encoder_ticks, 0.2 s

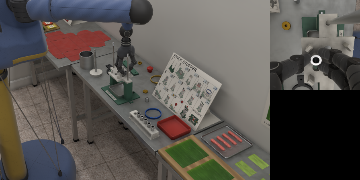R joints 98 43 -120 121 -65 -8 -17, 607 -223 163, -1 1 -100, -100 -3 1, 12, tips 0 -19 176, 15 15 178, -15 16 178. Torso joints 809. Base. Camera -200 -2009 1330, 36 75 -56, 90 -43 1
3158,2538,680,3425,1305,1962,1852,12,0,-19,176,15,15,178,-15,16,178,809,0,0,2048

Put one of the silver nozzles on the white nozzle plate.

3158,2538,680,3425,1306,1962,1853,0,0,-17,176,15,14,178,-15,15,178,809,0,0,2048
